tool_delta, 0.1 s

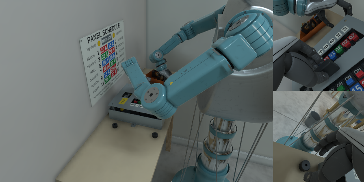R 188 581 972, 0 100 0, 71 0 -70, 52, tips 15 13 124, 24 80 126, 6 81 126. L 10 517 854, -3 100 3, -35 2 -94, 9, tips 15 -34 124, 24 -57 125, 6 -58 126. Base. Camera 631, -2 51 86, 100 3 0

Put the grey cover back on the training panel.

R500500500500500500499t500500500i500500500m500501500 L501500502501499500491t502485495i498508497m500507497 B500500500
